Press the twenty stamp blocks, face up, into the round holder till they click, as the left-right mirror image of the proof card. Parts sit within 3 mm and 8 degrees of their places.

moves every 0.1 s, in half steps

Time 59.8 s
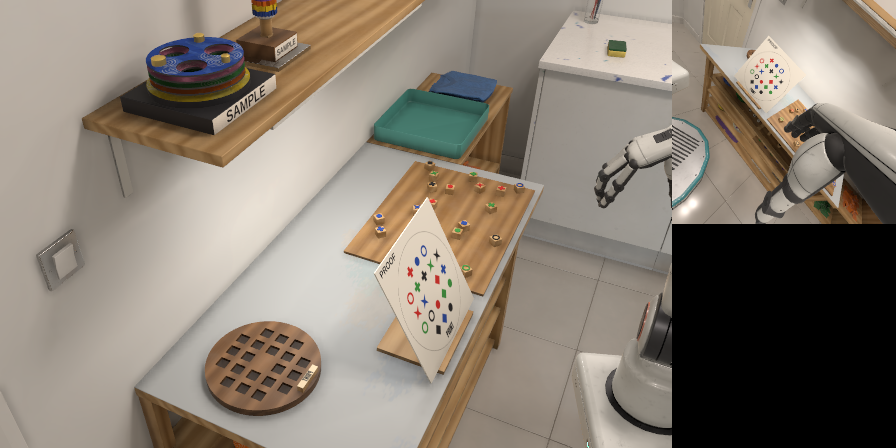C537 R672726571499600500401499513136t521485675i530648677m506649678r482650673l460647646e660632484

R498498499
Ri499500500m500498500
Ri497500500m500473498r500485502l500497502
Ri494500500m501437479r501441491l502469509
Ri493500499m502422446r502416458l509424494
Rm503444439r503429424l511413454
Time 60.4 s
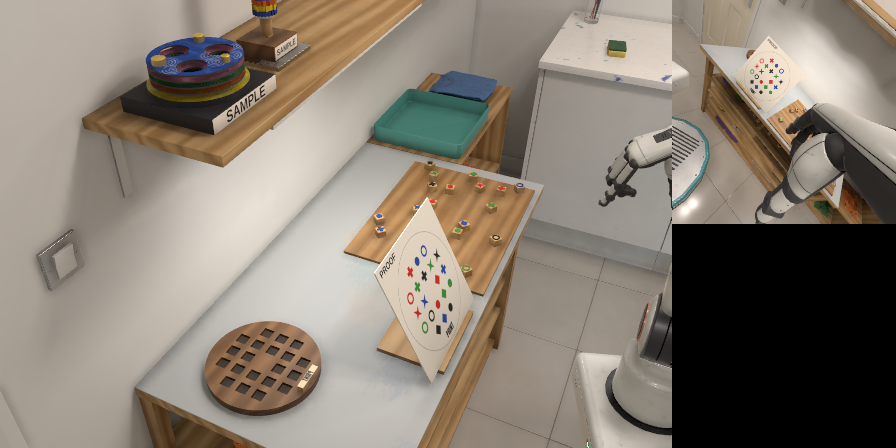C537 R672726571499600499401499513104t521484675i523646677m507573641r484573647l466589650e660633484

Rm502477456r501467433l506445432
Rr501494465l502484452
Rm500498491l499503479
Rm500500494r501500498l501502495
Rl501501496 B501496499
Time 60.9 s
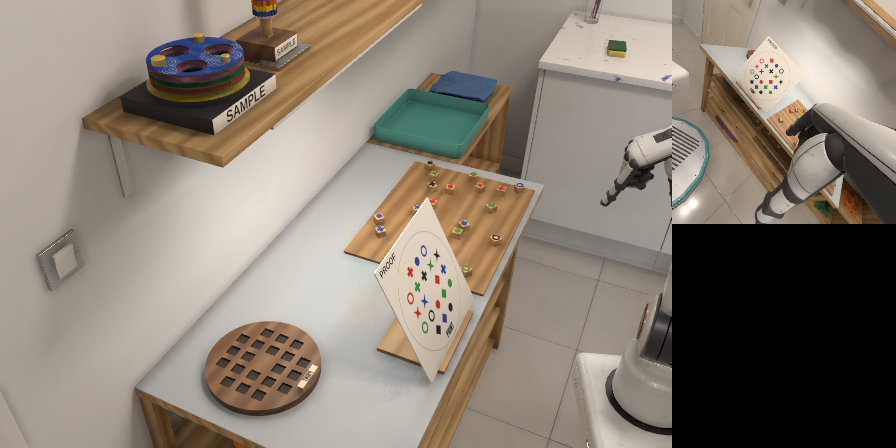C537 R672726571499600500401499513097t521484675i522643678m509562607r486557595l469556587e660633484

Rl501500498 B504487497
Rl500500498 B508475495
B511463493
B514453491
B516447489
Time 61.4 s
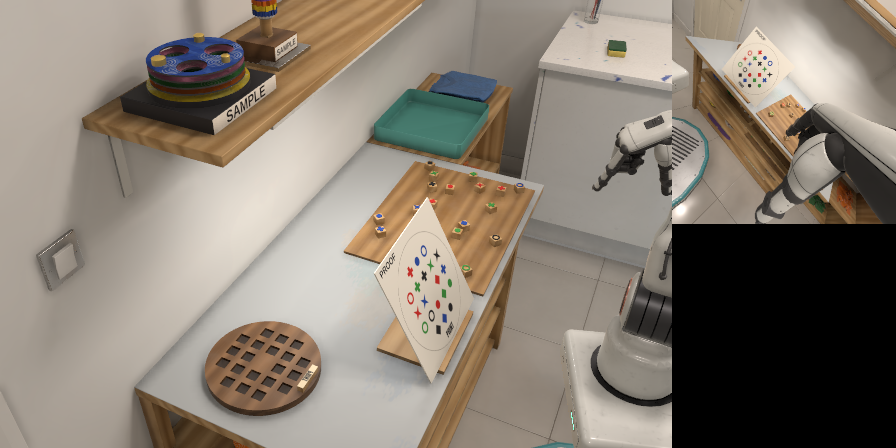C537 R672726589499600500401499516097t521484675i522643678m509562606r486557594l469556585e658632500

R497500500l501500500 B518442488
B518440487
B518442488
B517446489
B514453490
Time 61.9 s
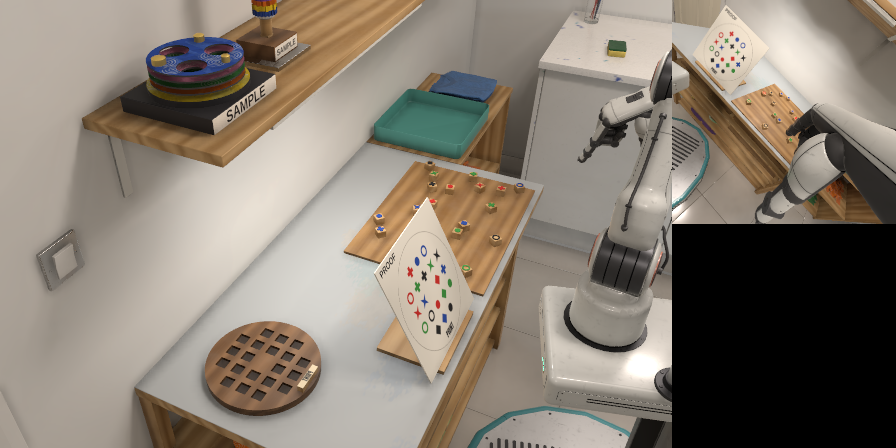C537 R672727621499600499402499520097t521484675i522643678m509562606r486557594l470556585e655633532

B511461492
B508472494
B505485497
hold
hold
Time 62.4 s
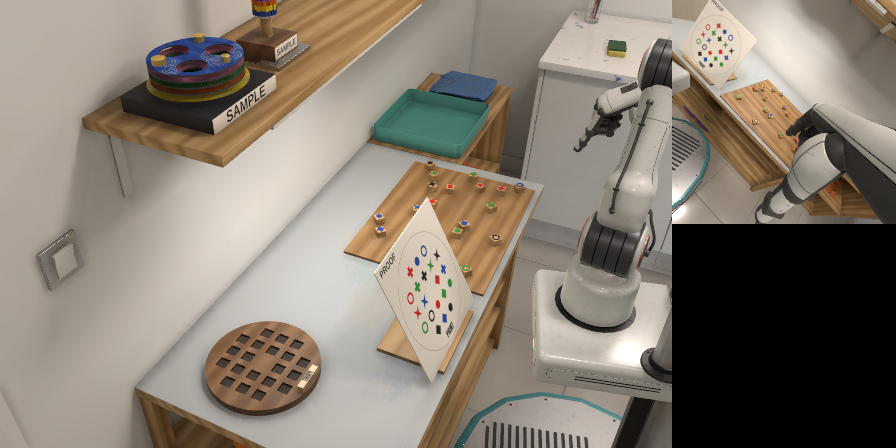C537 R673726631499600499402499521097t521484675i522643678m509562606r486557594l470556585e654632546

hold
hold
hold
hold
hold
R498502499
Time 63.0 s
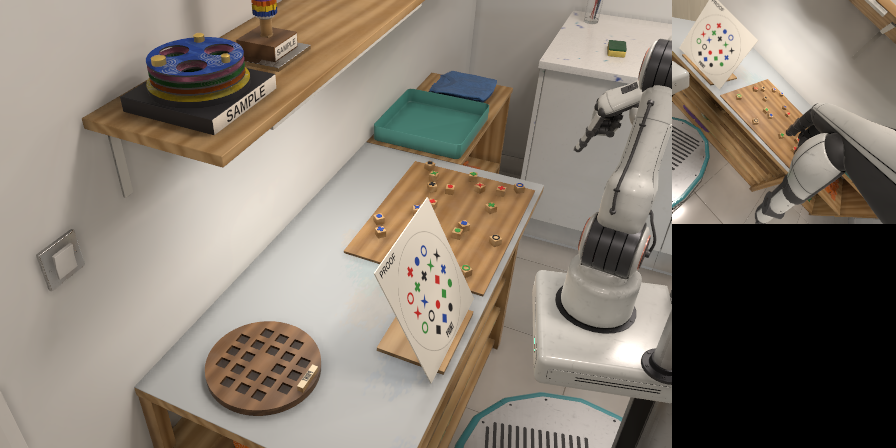C537 R673726631499600500402499521097t521484675i522643678m509562606r486557594l470556585e654633546

R498514499e500516500
R498530499e500532500
R497534498e498538499
R497526498e498530499
R498512499e500516500
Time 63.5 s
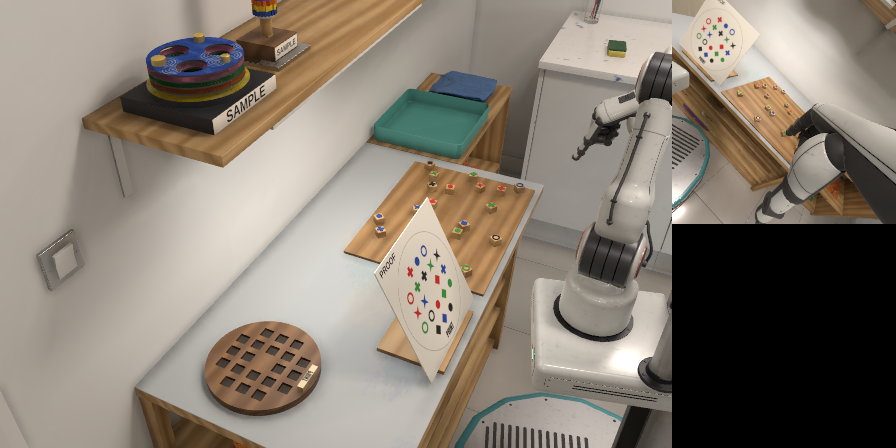C537 R673734631499600500402499521097t521484675i522643678m509562606r486557594l470556585e654640546

R498502499
hold
hold
hold
R483500504t500505501i499497500
R464502508500502500500t500510501i500491500
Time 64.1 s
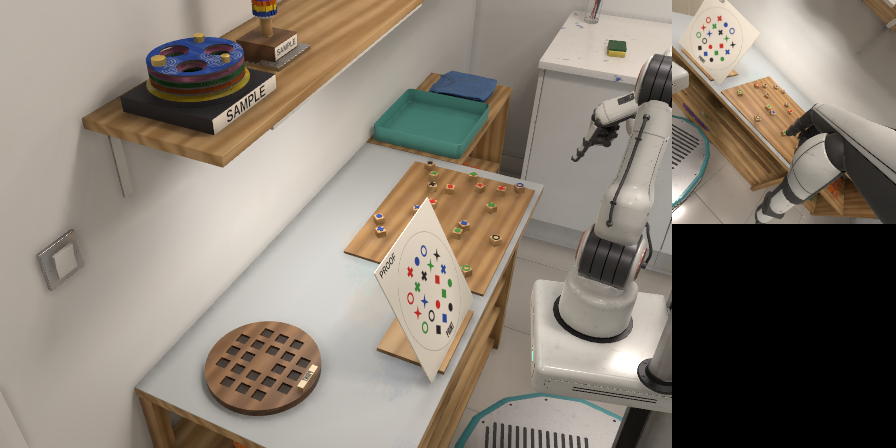C537 R672734632499600500402499522095t521485675i522641678m509562606r486557594l470556585e654640546

R441508514500506500500t500514501i500492500
R423512517501506498500t500513500i500494498
R410516518503506499500t500512500i500493499
R403520518502508501500t500513500i500489500
R401524517502508501500t500513500i500487500
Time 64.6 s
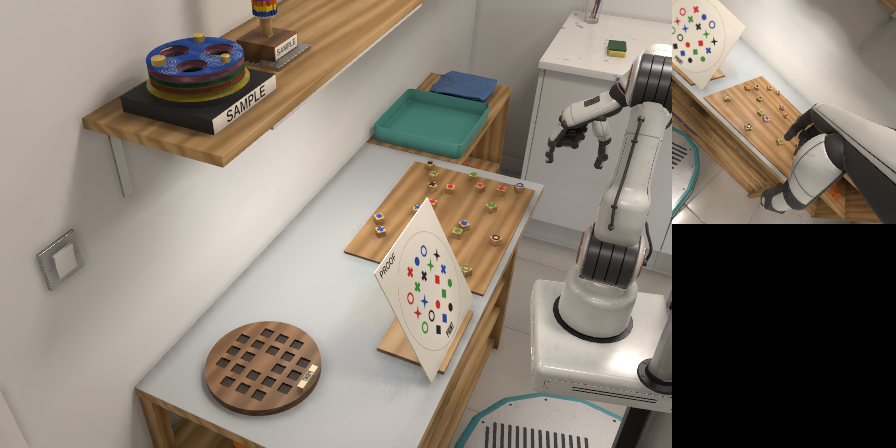C537 R651738637500600499404500527067t522506676i522627678m509562606r486557594l470556585e647638544

R401524513502506501500t500512500i500488500
R402526508503506502500t500510499i500488495
R401528505504506500500t500509494i500488487
R403532499504506500500t500510487i501488480
R402534496503508502500t500508486i501493487
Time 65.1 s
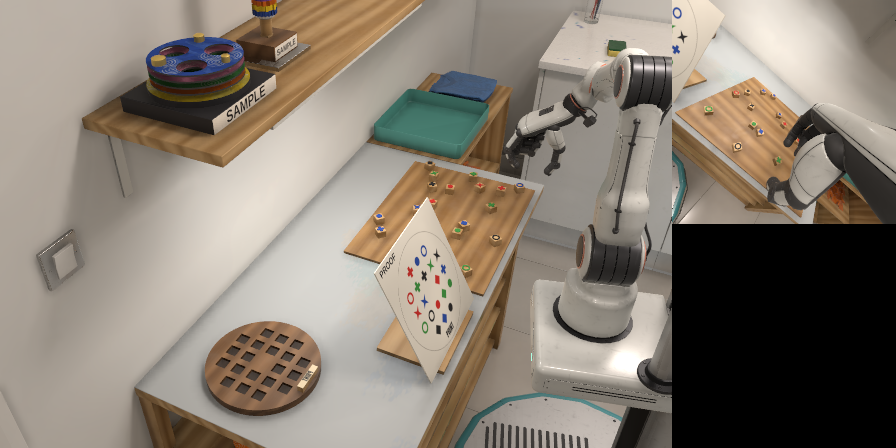C537 R625746639501600499406501533038t522524671i522604665m509562606r486557594l470556585e641637542

R404538493502508504500t500503491i501497491
R407540490503506502500t502505490i501498497
R410544485503506502500t502507492i500500501m500500499r500501499l500500499
R414548482503506502500t501509493i500498502m500500496r500501497l500500497
R418556483503506502500t500500499i500501500m500499500r500501500l501500500
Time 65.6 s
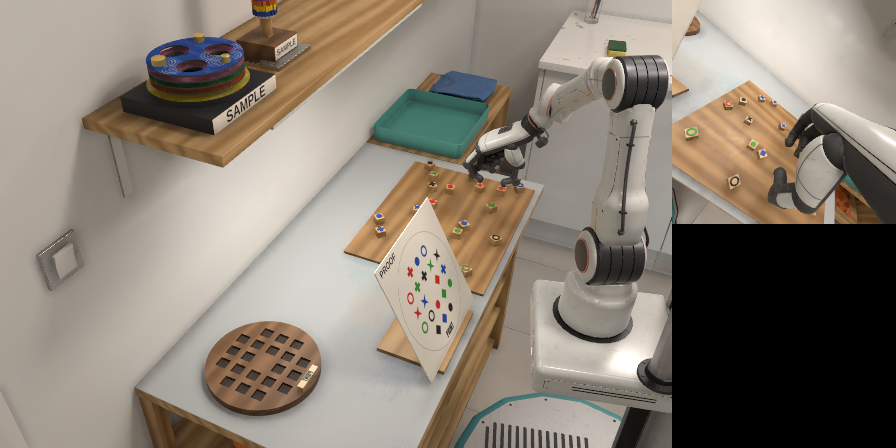C537 R599759637501600499408501539025t524535654i523601659m509562605r486557593l470556584e636638542

R424564482503506502500t499499504i501497497m500500499r500500499l501500500
R437568483503506502500t499501503i501494496m500500496r500501496l500501497
R451568487t500507500i501491496m500500495r500500496l501500496
R468562491501502503500t501499497i500502500m500500502r500500502l500499502
R483552494501502503500i499506502m500500505r500500503l500500503
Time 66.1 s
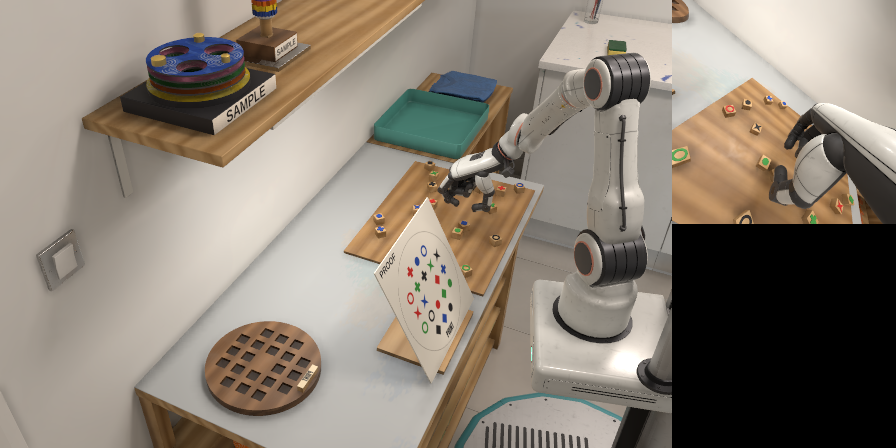C537 R584777633501600499410501543018t523538656i524594654m509562601r486557590l470556581e631641551

R493536496m500500503r500500503l500500503
R497522498t500498500m500500502r500500501
R498508499m500500501
hold
R501498498
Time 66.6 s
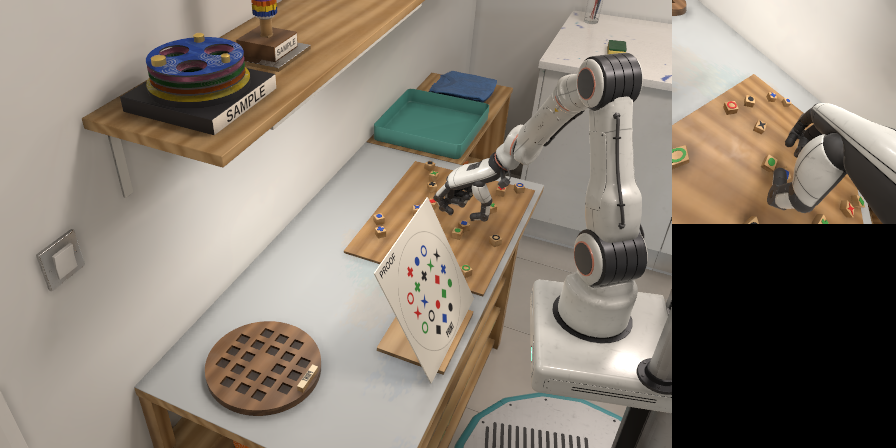C537 R583783633500600499410500543027t524533655i523600656m509562606r486557594l470556584e630642555

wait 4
R499498497
hold
hold
hold
R497514501
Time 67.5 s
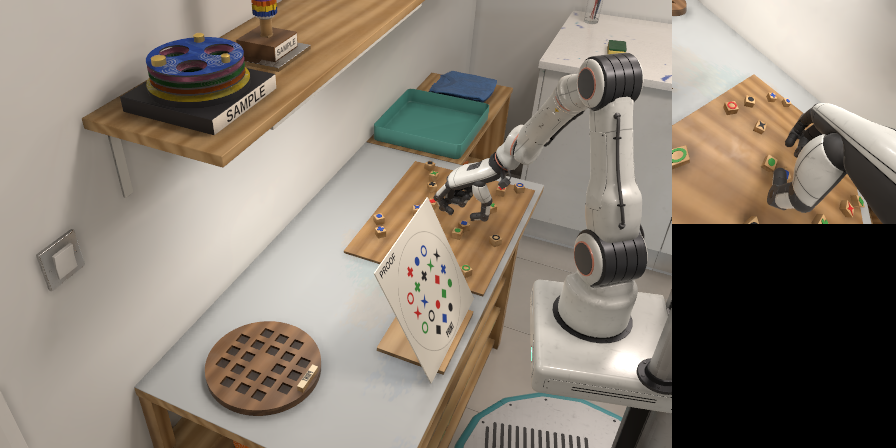C537 R583782633500600500410500543027t524533655i523600656m509562606r486557594l470556584e630642555

R493530503
R492542505500498500500
R492542505
R495536504
R497522501
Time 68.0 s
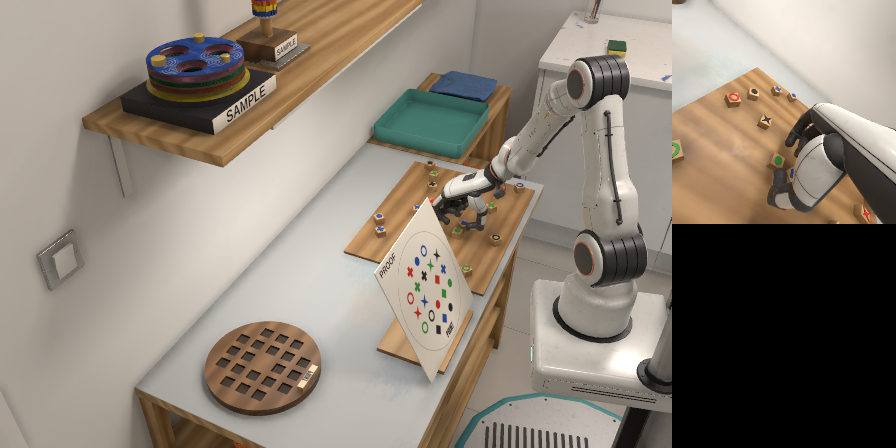C537 R581793634500600499410501543027t524533655i523600656m509562606r486557594l470556584e628646563

R498510499
hold
hold
hold
R501504498t501507500i501495500
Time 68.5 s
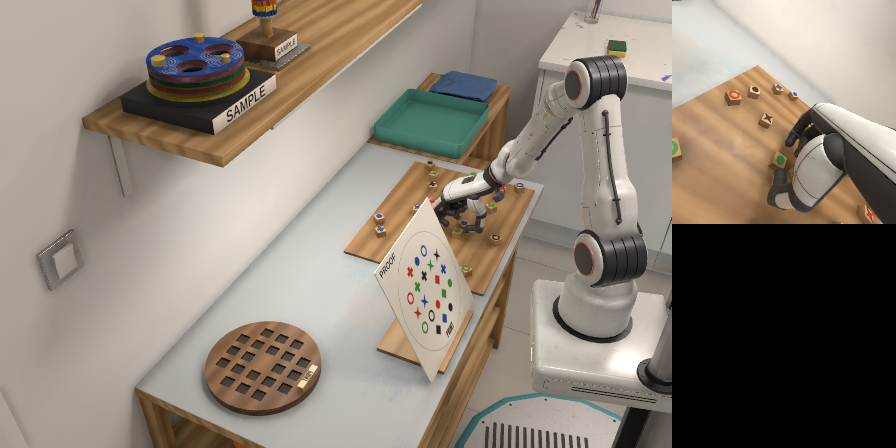C537 R580794634500600499410500543027t524533655i523600656m509562606r486557594l470556584e627647564

R501512498
R501516498i500495500
R500512500i500495500
R500508500t500501500i501495500
R500506500t500501500i501495500
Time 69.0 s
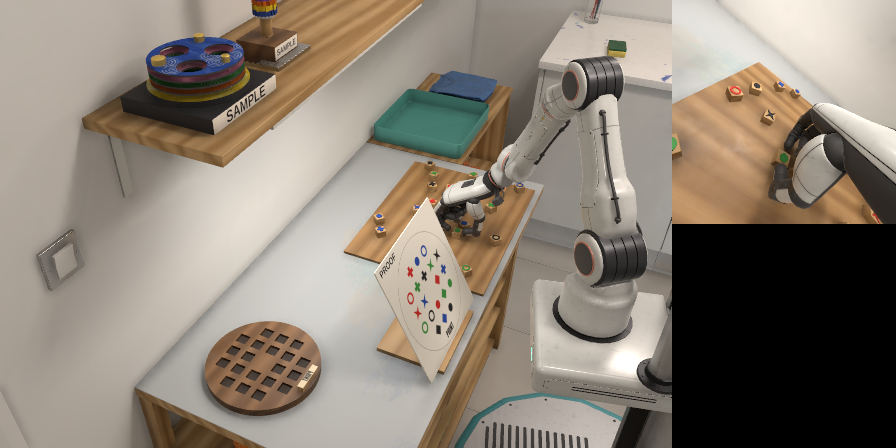C537 R581798634500600499410500543016t525540655i524593657m509562606r486557594l470556584e627649567

Rt500502500i501495500
Rt500503500i500495500
Rt500503500i500495500
Rt500504500i500495500
Rt500500499i500498499
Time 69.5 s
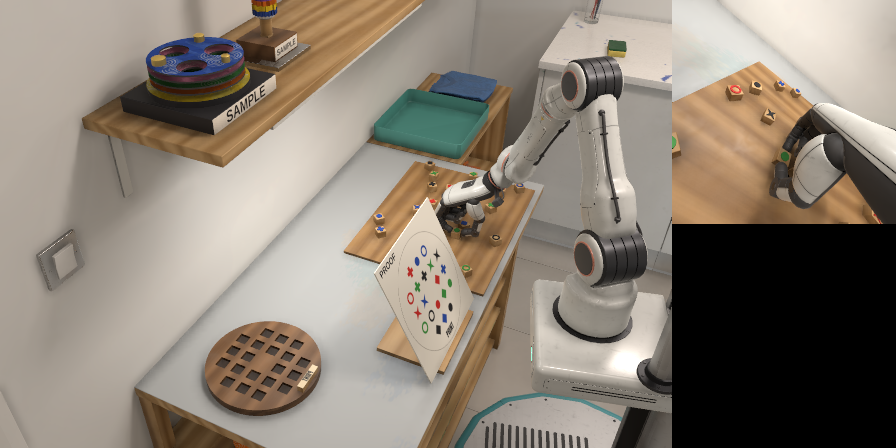C537 R581798634500600499410500543010t525543655i525587657m509562605r486557594l470556584e627649567

Rt500503498i501496498m500500497r500500498l500500498
Rt500507497i501493496m500499495r500500496l501500496
R499498497t501508497i502492496r500500496l501501496
R499492497t501509497i501491496m500500495r500500496l501501496
R501484498t501509497m500500495r500500496l501501496
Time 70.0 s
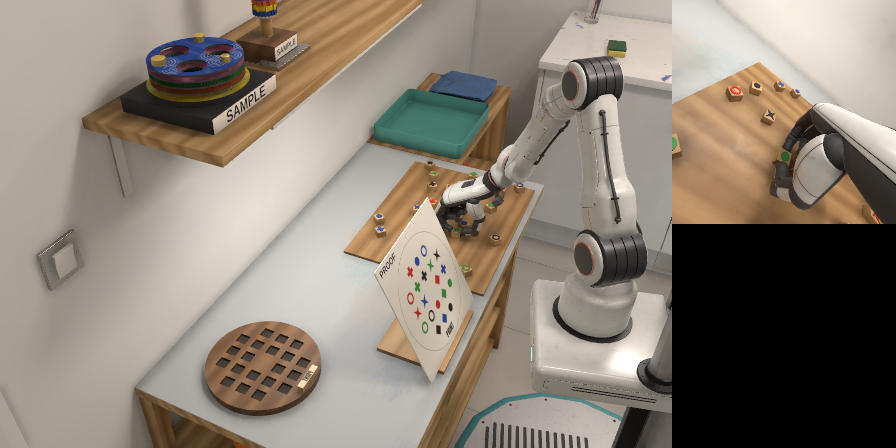C537 R580797634500600499410500543008t524544654i525586656m509561599r486557588l470557579e627649567

R501474498r500500496
R501468498m500500496r500501496l500501497
R501470498m500500496r500501496l500501497
R499476497
R498486499500498500500m500501496r499501496l500501497
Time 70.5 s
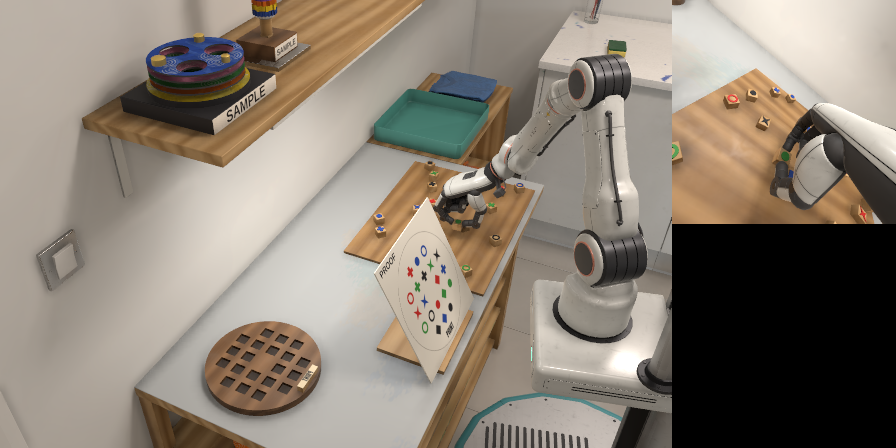C537 R581790634500600500410500543008t524544654i525586656m509561593r486558583l470558575e628645561

hold
R501500498500500500500
Rm500502498r500502499l500501499
hold
R498496499
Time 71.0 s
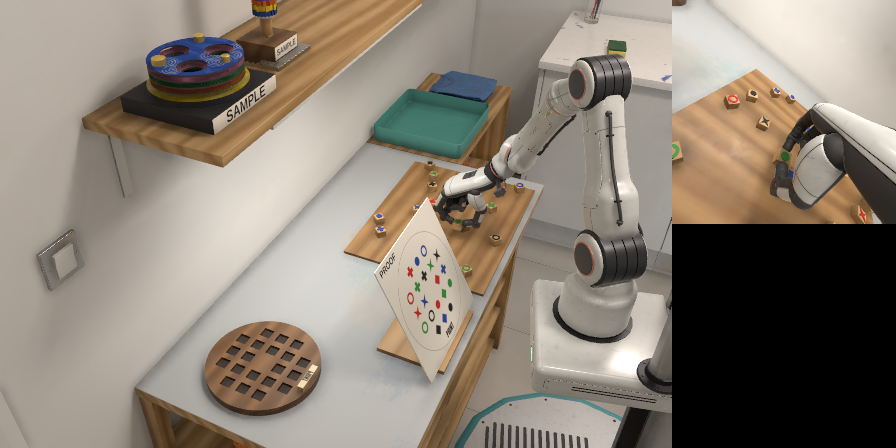C537 R581790634500600500409500542010t524544654i525586656m509564589r486560580l469560572e628645561

R493484496r499502499
R488466492
R478444486
R463430481
R444418473498500499500
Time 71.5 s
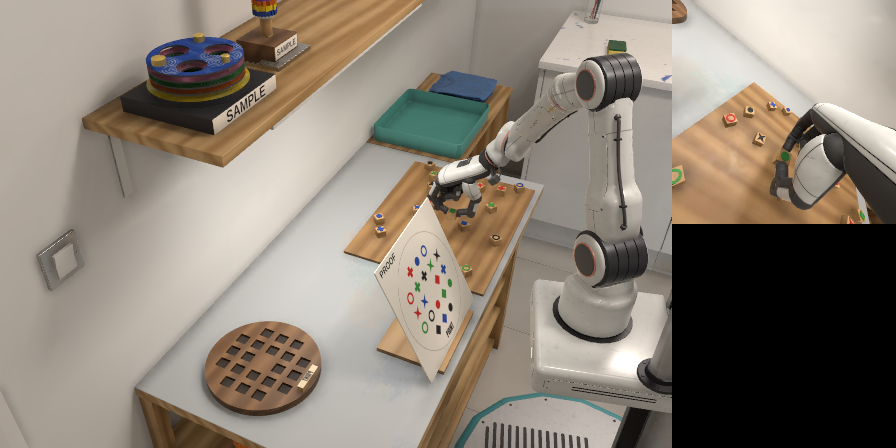C537 R574777631500600500409500542010t524544654i525586656m509564589r485561579l469560572e628641552

R431412467
R418418461497500501500
R407428456
R402440453496502500500
R397450445
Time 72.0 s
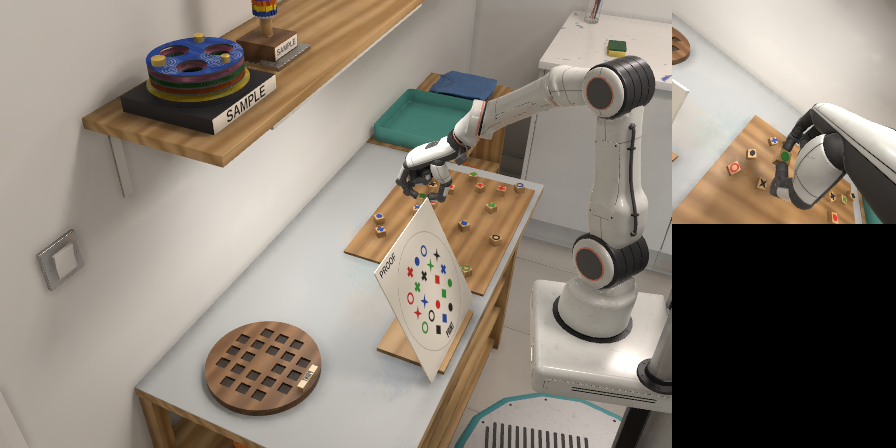C537 R549757619502600498410502543010t524544654i525586656m509564589r485561579l469560572e628637538

R396462440496500502500
R398470434496500502500
R400478430
R398486425496502502500
R403492421
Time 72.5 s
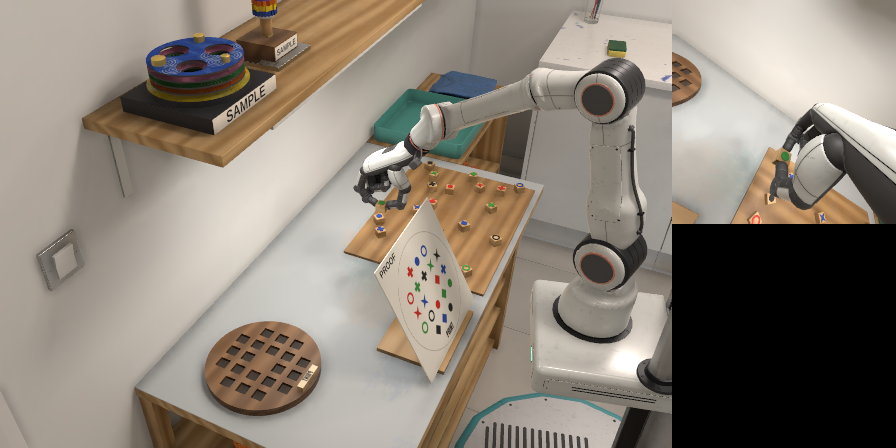C537 R521751600502600496410504544010t524544654i525586656m509564589r485561579l469560572e622637534

R406496418
R412502412496500502500
R415506410495500504500
R419510407
R421514404496502502500
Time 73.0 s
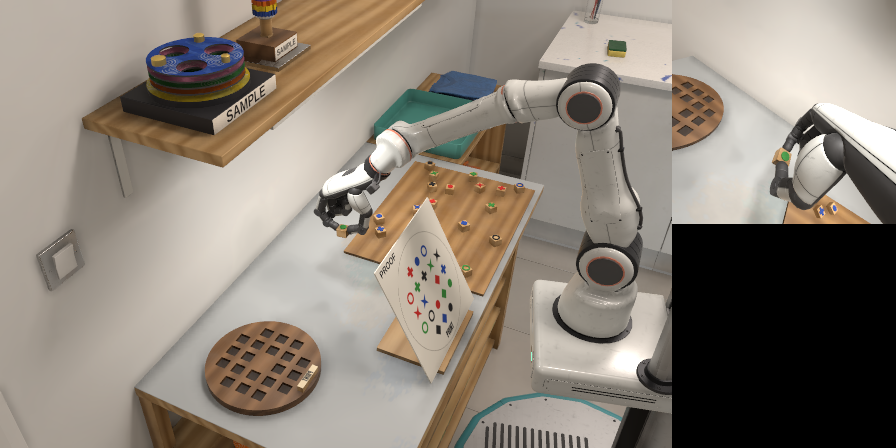C537 R497753576502600494410504543010t524544654i525586656m509564589r485561579l469560572e613639532

R425518402496502502500
R427520398
R435522398496500502500
R439526396
R441530395496502502500
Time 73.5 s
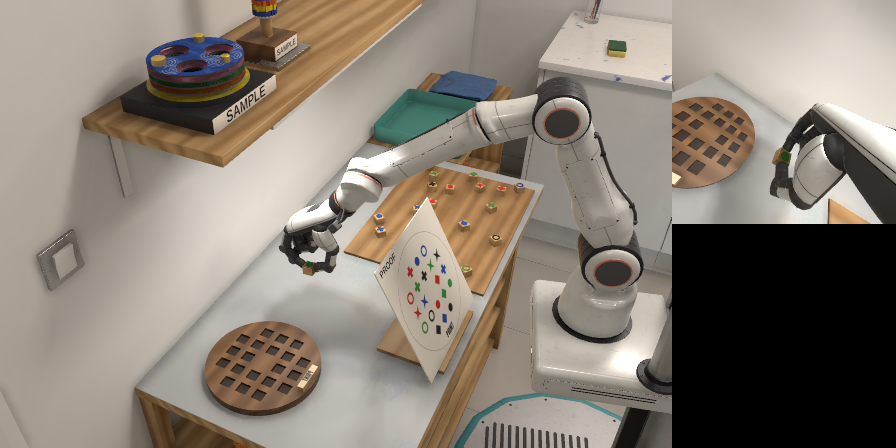C537 R477759548502600492410505544010t524544654i525586656m509564589r485561579l469560572e600644528

R444532395496502502500
R449536395494500501500
R450538396
R453540396496502502500
R455542397496502502500
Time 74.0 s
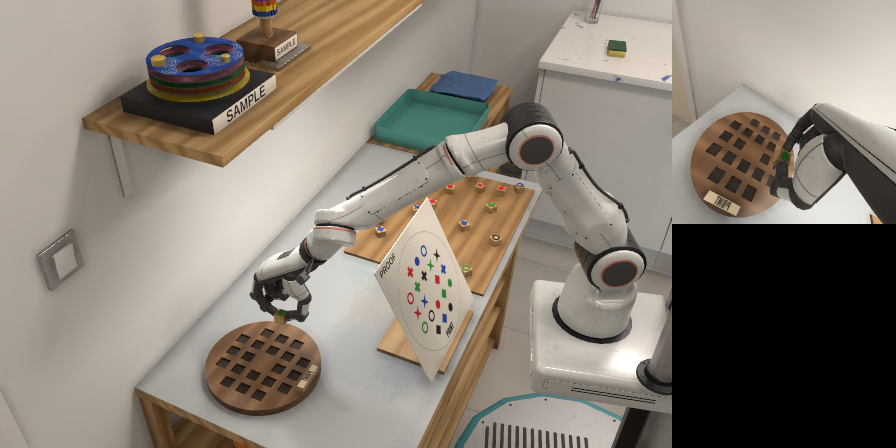C537 R463770518502599489411507545010t524544654i525586656m509564589r485561579l469560572e585652519

R456546398
R459548402496500502500
R466542416
R472540429
R477538447496502502500
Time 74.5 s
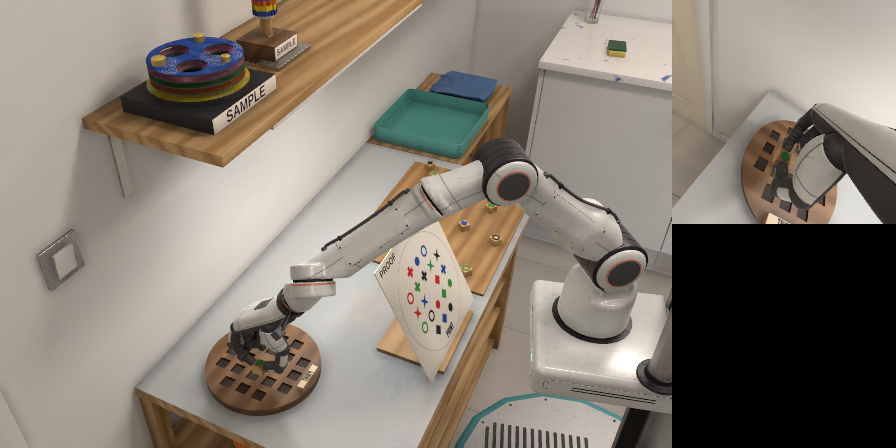C537 R453781495502599488411507545010t524544654i525586656m509564589r485561579l469560572e573664509

R483532463
R493522481
R498514492
R500506500
hold
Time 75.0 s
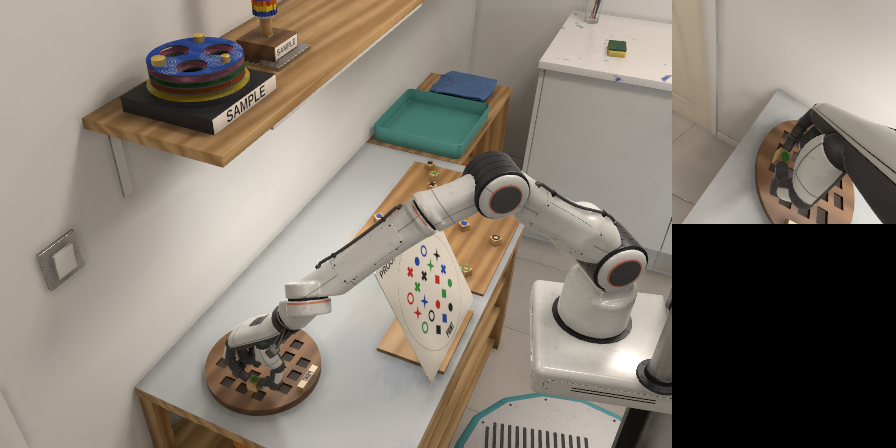C537 R450788489501599487411507545010t524544654i525586656m509564589r485561579l469560572e569669506

hold
hold
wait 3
R505496503
hold
hold
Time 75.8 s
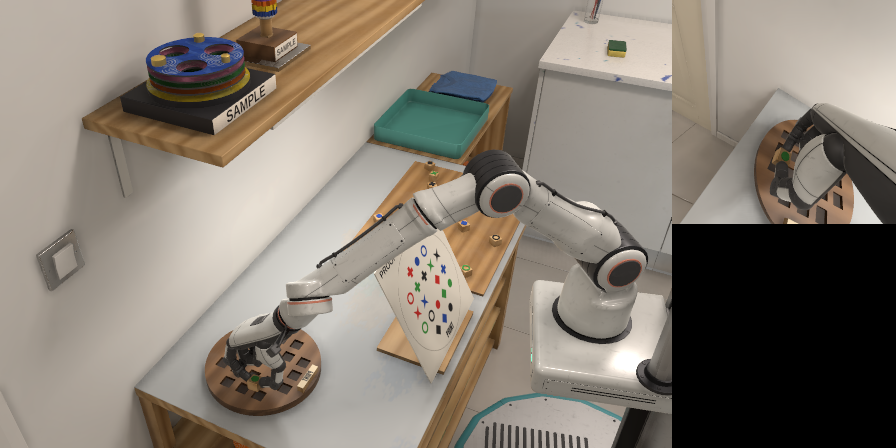C537 R451788490501599486411507545010t524544654i525586656m509564589r485561579l469560572e569669506

hold
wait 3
R505510503501500498500
R507522504
R505528503499500497500
R504524505
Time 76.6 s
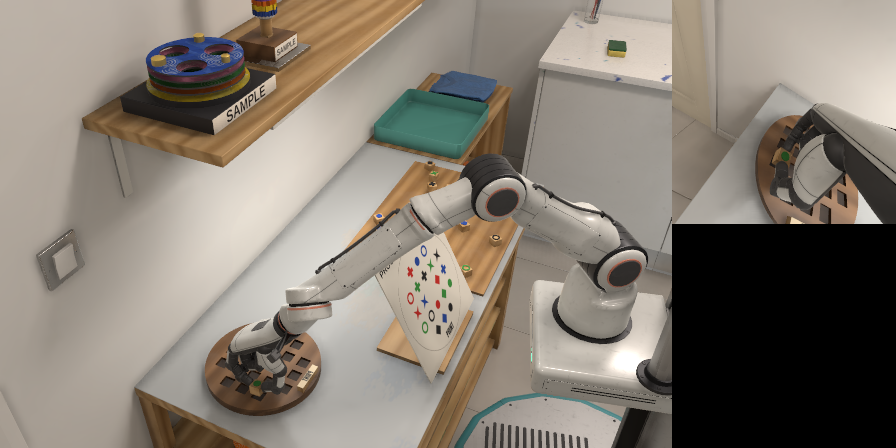C537 R451793490503599487411509545010t524544654i525586656m509564589r485561579l469560572e568671506

R502516504
R503512502
R500514504
R497516508503500499500
R501512503512500503500
